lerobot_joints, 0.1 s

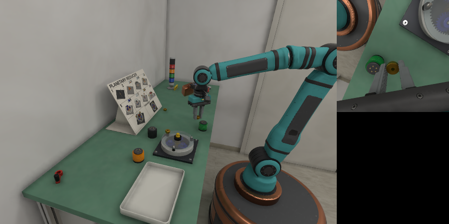R joints -14 -18 124 -1 74 56, 448 93 106, -1 -1 -100, 67 74 -1, 24. Camera 281 969 537, 32 -85 -42, -93 -37 4
{"j1.pos": -13.9, "j2.pos": -18.0, "j3.pos": 124.1, "j4.pos": -0.7, "j5.pos": 74.2, "j6.pos": 56.2, "grip.pos": 22}

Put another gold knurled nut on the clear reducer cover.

{"j1.pos": -20.7, "j2.pos": -15.4, "j3.pos": 121.3, "j4.pos": -0.1, "j5.pos": 74.5, "j6.pos": 44.3, "grip.pos": 0}
